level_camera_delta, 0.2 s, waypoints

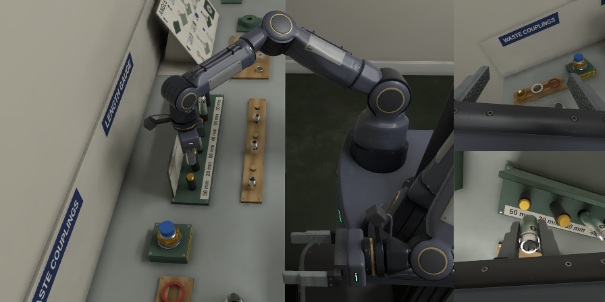R -146 906 805, 0 100 0, -27 0 96, 24. L 83 726 394, -97 21 14, 22 43 88, 110. Base. Camera 1047, -4 74 67, 100 5 0

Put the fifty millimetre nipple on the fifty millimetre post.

R492499488500498500489 L500500500500500500500 B500500500
